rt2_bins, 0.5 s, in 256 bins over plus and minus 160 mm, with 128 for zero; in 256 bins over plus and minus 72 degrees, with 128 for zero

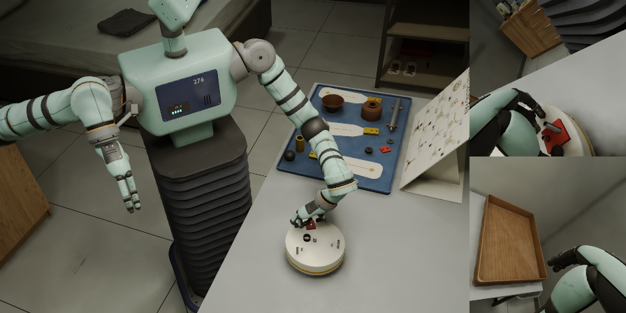R 471 -240 1282, 0 0 -100, 100 0 0, 81, tips 13 -10 103, 18 89 104, 3 90 105. L 428 213 868, -5 12 -99, 21 97 11, 27, tips 13 -12 91, 13 -67 92, 5 -36 62. Base. Camera 1167 -215 1938, -71 21 -67, 37 92 -10

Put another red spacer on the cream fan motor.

0 128 128 128 128 128 128 0 128 128 128 128 128 128 128 128 128 128 128 149 128 128 128 167 128 128 128 128 128 128 128 128 128 128 128 128
